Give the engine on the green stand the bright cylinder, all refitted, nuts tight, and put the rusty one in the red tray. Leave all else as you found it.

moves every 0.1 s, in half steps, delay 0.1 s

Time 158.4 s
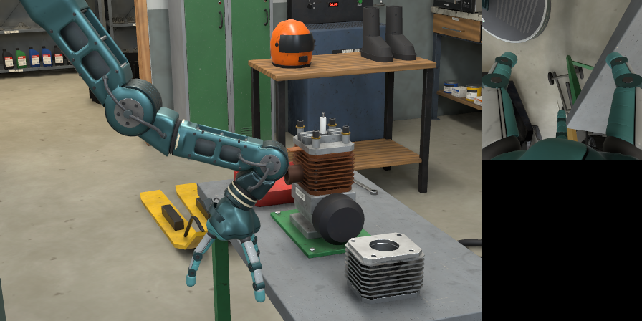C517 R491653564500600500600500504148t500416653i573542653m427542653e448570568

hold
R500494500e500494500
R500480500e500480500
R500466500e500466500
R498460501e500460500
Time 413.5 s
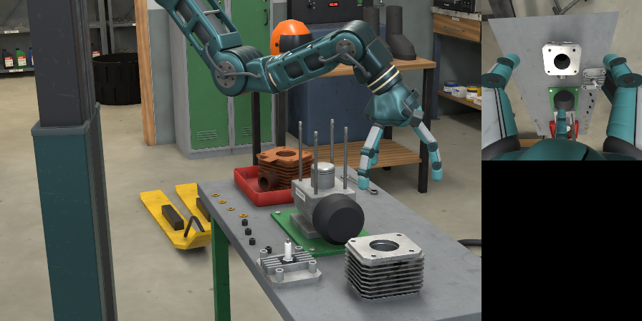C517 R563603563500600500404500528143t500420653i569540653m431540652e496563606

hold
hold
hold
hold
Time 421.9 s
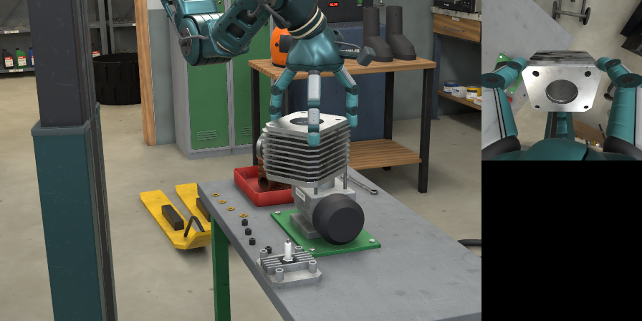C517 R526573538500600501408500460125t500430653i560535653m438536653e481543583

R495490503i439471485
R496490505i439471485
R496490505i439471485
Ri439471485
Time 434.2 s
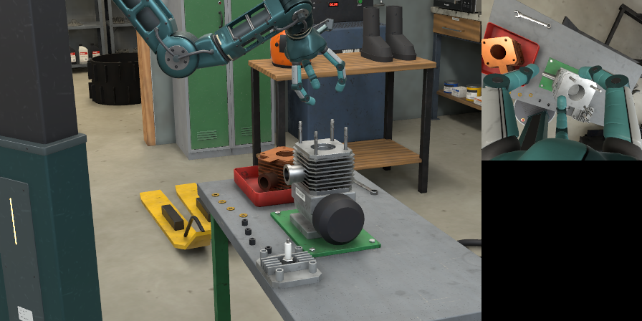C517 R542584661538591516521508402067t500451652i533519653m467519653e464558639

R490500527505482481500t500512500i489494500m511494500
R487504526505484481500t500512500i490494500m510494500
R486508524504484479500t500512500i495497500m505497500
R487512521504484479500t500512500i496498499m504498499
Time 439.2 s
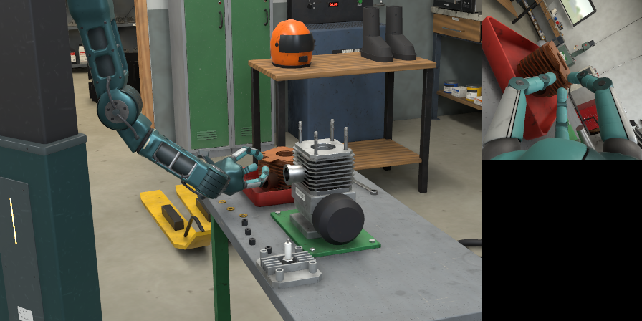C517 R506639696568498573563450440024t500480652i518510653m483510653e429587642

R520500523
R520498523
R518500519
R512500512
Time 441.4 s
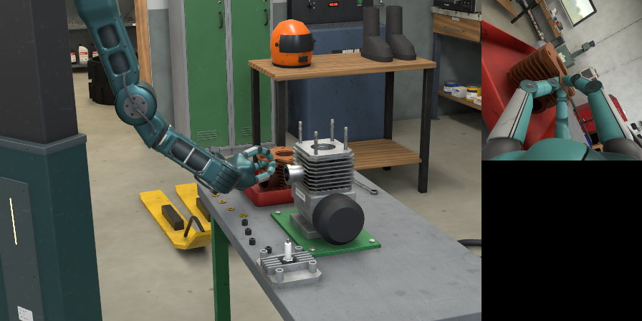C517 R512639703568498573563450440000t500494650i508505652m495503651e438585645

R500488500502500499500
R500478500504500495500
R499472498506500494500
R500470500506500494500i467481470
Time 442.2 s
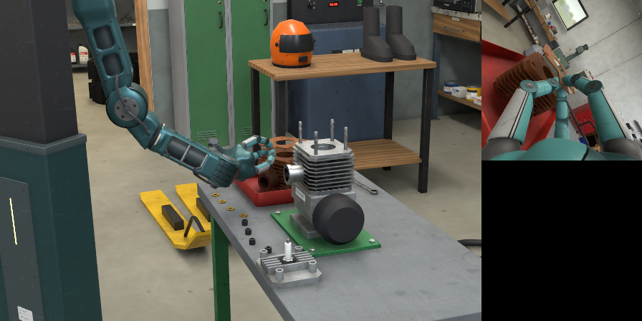C517 R512631703568491573560450438000t500494650i508505652m495503651e433586644

R500498500502500499500
hold
hold
R500498500
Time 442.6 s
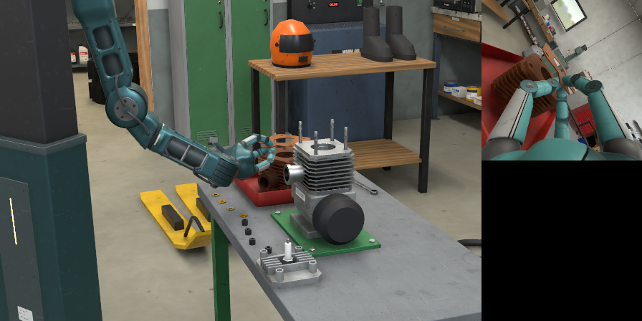C517 R512630703568490573560450437000t500495649i508505652m495503651e433586644

R500490500e500490500
R499474498e500472500
R499458498e497460499
R500450500e495458499
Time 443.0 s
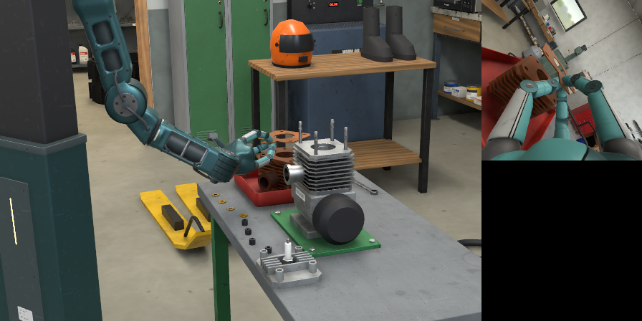C517 R512626703568490573560450437000t500495649i508505652m495503651e432584644

R500450500e493460500
R498456501e497460499
R500470500e510458501
R500488500e513474502
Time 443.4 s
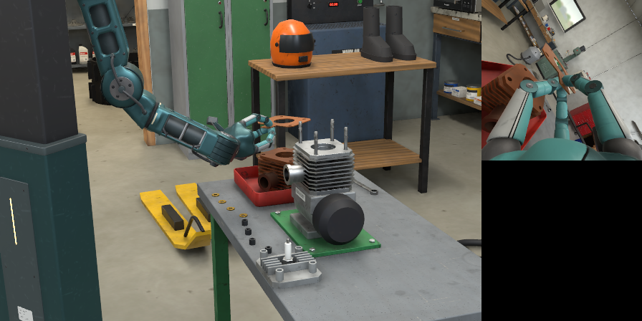C517 R512616703568490573560450437000t500495649i508505652m495503651e431575644

hold
hold
hold
hold
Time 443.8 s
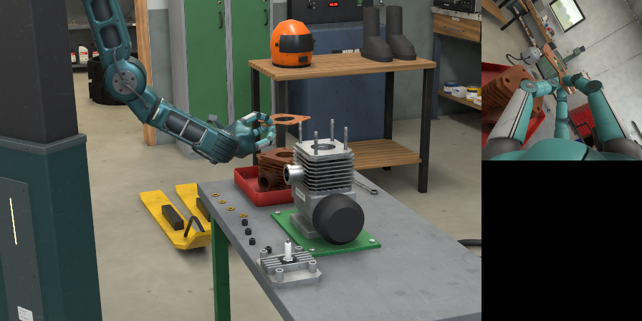C517 R512616703568490573560450437000t500495649i508505652m495503651e433571644

R503490482502504499500
R513482462502508499500
R519474445499512498500
R521468432500514500500
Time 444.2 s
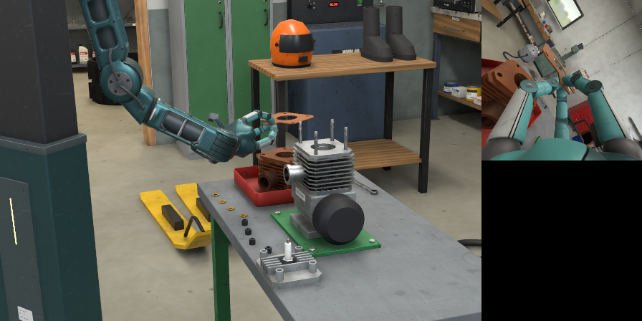C517 R514613697571490570557450435000t500495649i508505652m495503651e431572643

R519464429502516499500
R517462430502516499500
R514460429502516499500
R511460428502518499500
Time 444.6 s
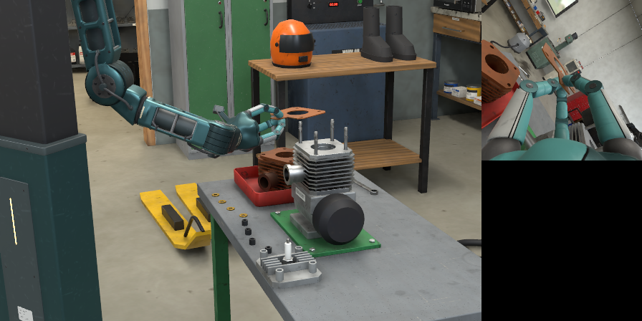C517 R519606681578490561549450429000t500495649i508505652m495503651e425573641

R511460428501518497500
R507462429499518498500
R506464427500518500500
R503468426502518499500
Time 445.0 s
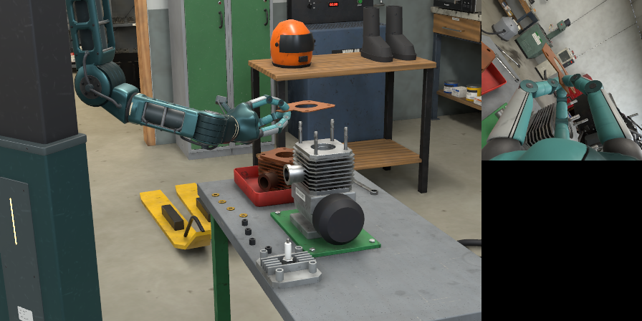C517 R521597665586490551540450423000t500495649i508505652m495503651e419573641

R504474424502520499500
R505482421502522499500
R508496423502524499500
R510508427502524499500
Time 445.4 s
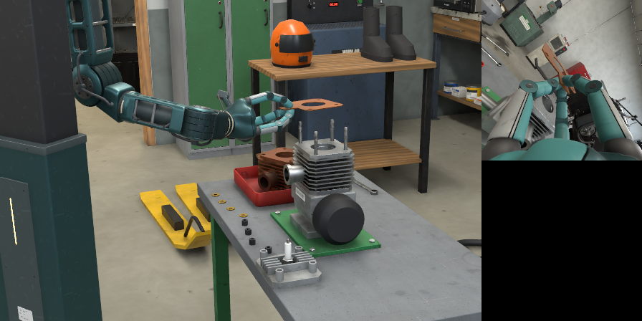C517 R522593647592490537527450418000t500495649i508505652m495503651e417573642

R511514440505520501500
R510514457509516504500
R506508478506510503500
hold
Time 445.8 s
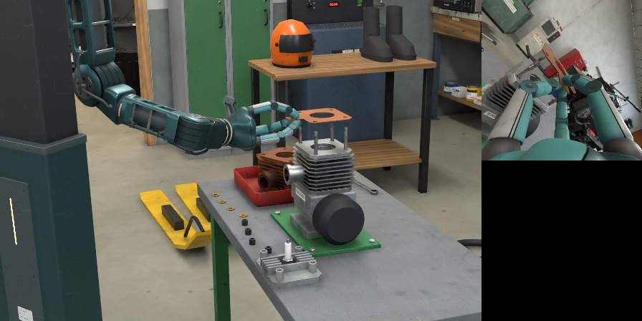C517 R524596635597491523517454413000t500495649i508505652m495503651e419573641

hold
R498500501
R500502500
R501508502
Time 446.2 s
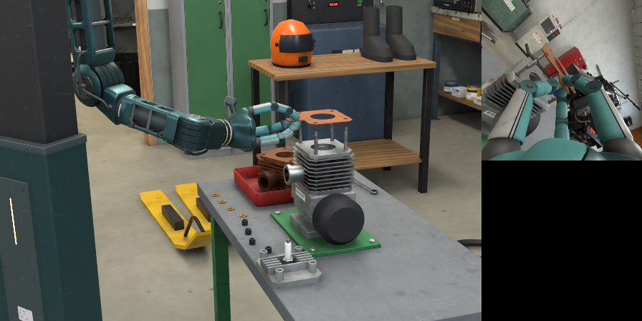C517 R524596635597491523516455412000t500495649i508505652m495503651e418573641

R501514502
R501516502
R501514502
R501512502
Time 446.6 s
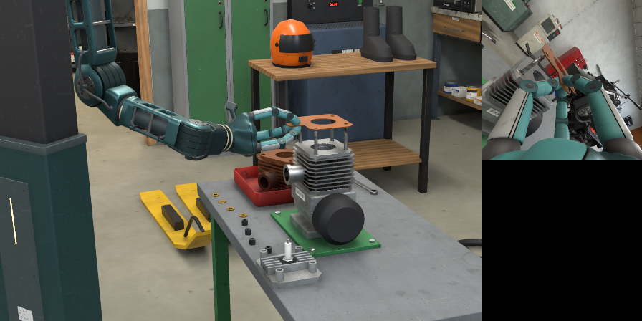C517 R524599635597491523516455412000t500495649i508505652m495503651e419573640

R500512500
R499512498
R500510500
R500506500
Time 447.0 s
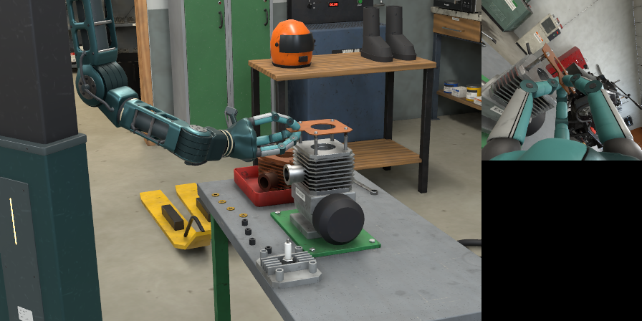C517 R524602635597491523516455412000t500495649i508505652m495503651e420573640

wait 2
R500498500
R500500500
R500510500
R500522500
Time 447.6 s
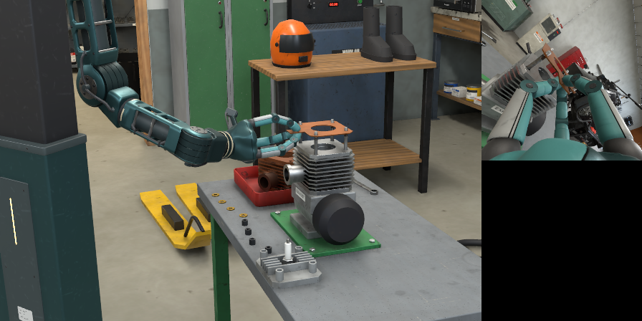C517 R525603635597491523516455412000t500495649i508505652m495503651e421573639

R500530500
R500530500
R500526500
R498522501
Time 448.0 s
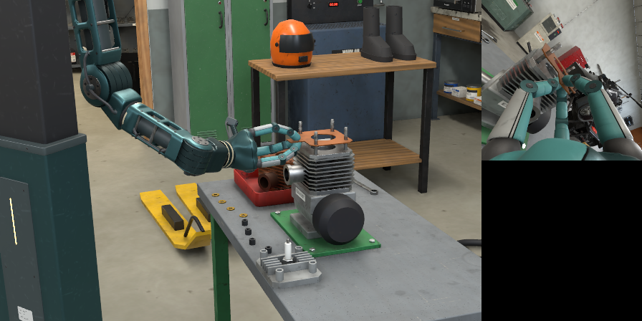C517 R525608635597491523516455412000t500495649i508505652m495503651e424573637

R498518501
R500512500498498501500t500530475i459476454m539478455
R500506500t500521484i468481469m530483470
R500502500500500500500t500501496i490494490m508495491
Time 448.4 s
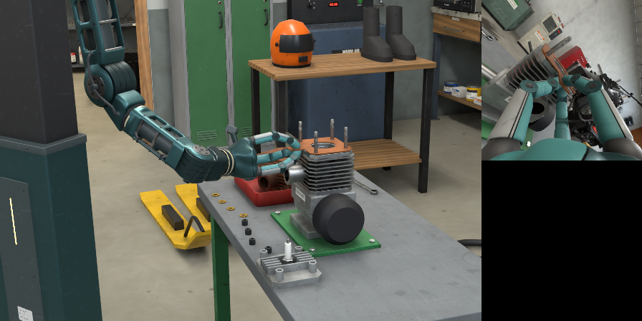C517 R525613635597491523517454413000t500495649i508505652m495503651e426572636

Rt500486503i508505500m489506501
Rt500485504i511506501m487507502
Rt500487504i511506502m488507503
Ri506504501
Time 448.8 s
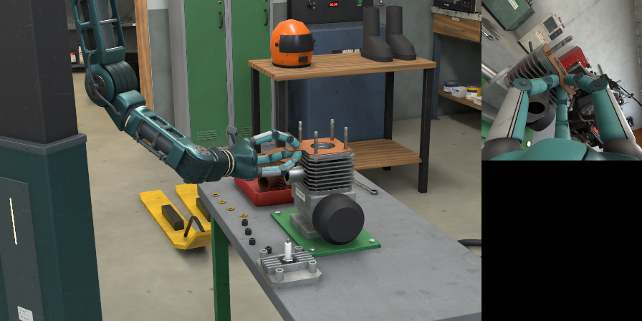C517 R525613635597491523517454413014t500485651i514508651m488507651e426572636

Rt500495501i501501500
Rt500496501
hold
hold
R485502497t500496501
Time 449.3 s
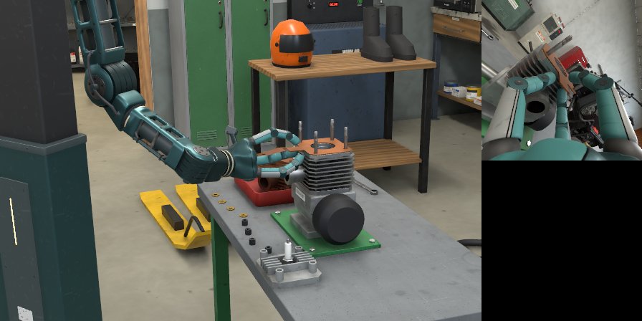C517 R524613635597491523517454413027t500479652i519511652m481511653e426572636

R468504493t500496501
R460504491t500499500
R464502491t500502500
R478502494
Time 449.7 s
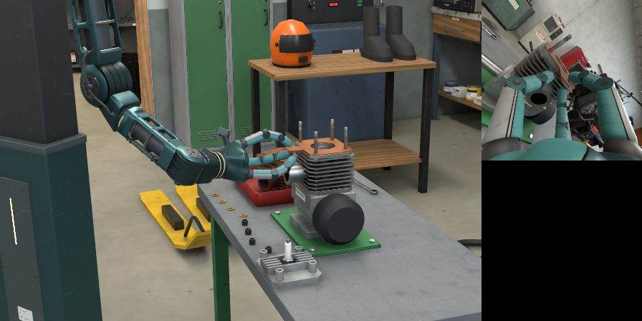C517 R519613634597491523517454413029t500475653i519511652m481511653e423573637

hold
R500500500
hold
R499500498501502502500
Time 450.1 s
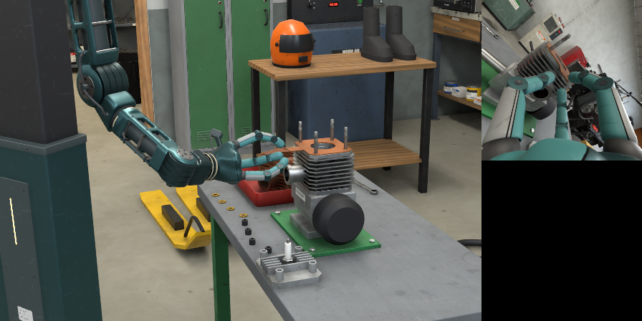C517 R516614633597491523517454413028t500478653i519511652m481511653e421573638

R498504489507510512500
R498510480517520525500
R496512474521524532500
R496512470522526534500
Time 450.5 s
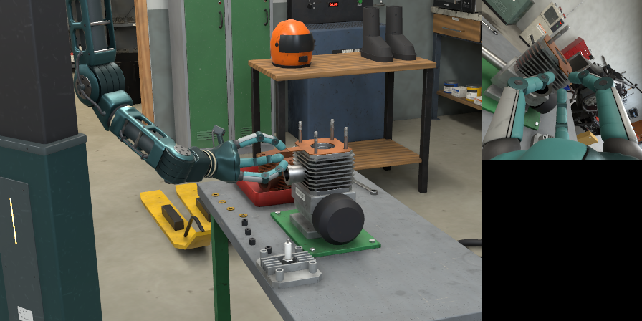C517 R516615630599500515514461409028t500478653i519511652m481511653e418573641

R499514466522528534500
R500514465523528535500
R500514465525526534500
R502512464525528534500
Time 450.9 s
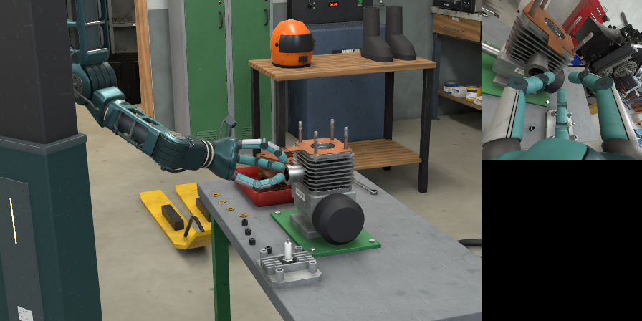C517 R515619623597525497503480402028t500478653i519511652m481511653e413573644

R502514464524528532500
R503514466525528531500
R505516465525530531500
R506516462525530531500
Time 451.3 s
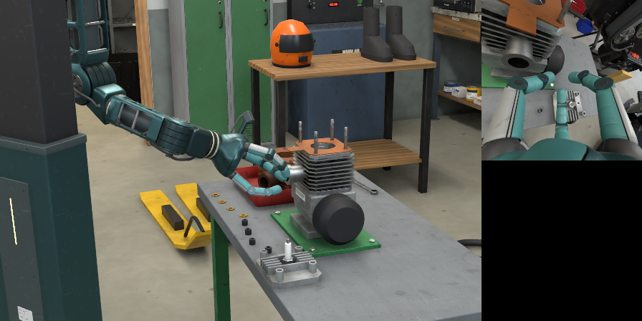C517 R515622615586549485485497401028t500478653i519511652m481511653e414573644

R506516462527530530500
R507516464526532529500
R506518466524532530500
R508518465524532530500
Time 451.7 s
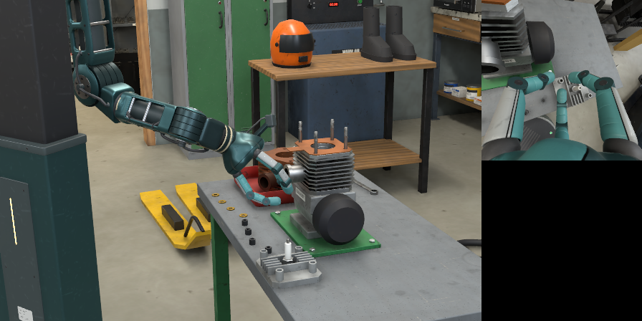C517 R516627606568571479462510408028t500478653i519511652m481511653e419573640

R508518465526534529500
R506518466525534527500
R506518466523534528500
R506518466523534528500
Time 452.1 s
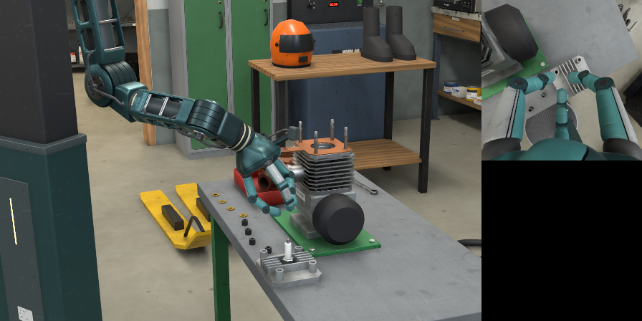C517 R517631599545587480438515423028t500478653i519511652m481511653e427572634

R507516468522536526500
R506518471522536526500
R505518474522536526500
R504516475520536526500
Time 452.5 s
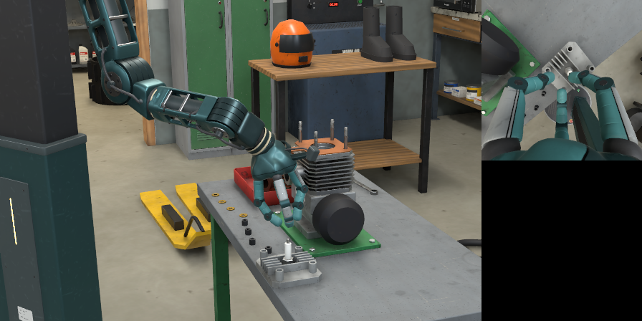C517 R518635592521597488417511445028t500478653i519511652m481511653e438569627

R502516480519534524500
R503514485517530520500
R501508490509516511500
R500502496502506503500
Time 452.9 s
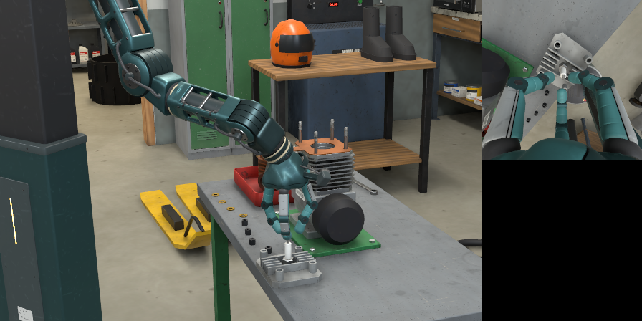C517 R518639587502600499405501469028t500478653i519511652m481511653e449563619

hold
hold
R499510503
R500524500
